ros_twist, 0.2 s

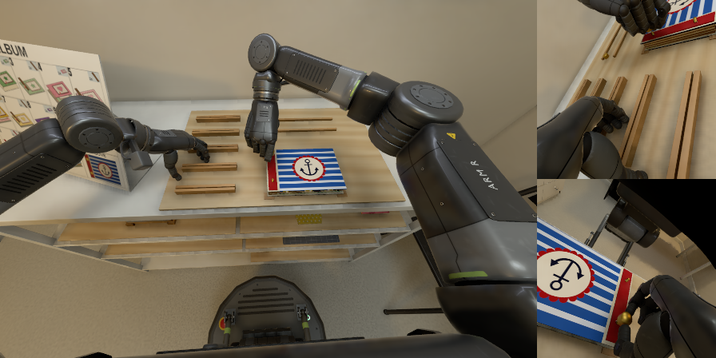R 475 -25 906, 0 0 -100, -98 18 0, 5, tips 18 32 106, 18 60 108, 6 45 65, -10 42 58, -22 42 52. L 460 188 883, 1 0 -100, -70 71 -1, 70, tips 15 -4 125, 21 -90 125, 4 -89 125, -13 -89 122, -27 -92 108. Base. Head -3 47. Camera 140 -3 1271, 57 -4 -82, -5 -100 1

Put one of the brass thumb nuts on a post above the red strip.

right_twist: {linear: {x: -0.002, y: 0.000, z: -0.001}, angular: {x: 0.00, y: 0.00, z: 0.00}}
right_gripper: {position: 0.000}
right_thumb: {thumb_x: 0.000, thumb_y: 0.000, thumb_z: 0.000}
right_index: {index_x: 0.000, index_y: 0.000, index_z: 0.000}
right_middle: {middle_x: 0.000, middle_y: 0.000, middle_z: 0.000}
right_ring: {ring_x: 0.000, ring_y: 0.000, ring_z: 0.000}
right_little: {little_x: 0.000, little_y: 0.000, little_z: 0.000}
left_twist: {linear: {x: 0.000, y: 0.000, z: 0.000}, angular: {x: 0.00, y: 0.00, z: 0.00}}
left_gripper: {position: 0.070}
left_thumb: {thumb_x: 0.002, thumb_y: -0.006, thumb_z: 0.003}
left_index: {index_x: 0.000, index_y: 0.000, index_z: 0.000}
left_middle: {middle_x: -0.003, middle_y: -0.006, middle_z: 0.001}
left_ring: {ring_x: 0.000, ring_y: 0.000, ring_z: 0.000}
left_little: {little_x: 0.000, little_y: 0.000, little_z: 0.000}
cmd_vel: {linear: {x: 0.000, y: 0.000}, angular: {z: 0.00}}
head: {pan: 0.00, tilt: 0.00}
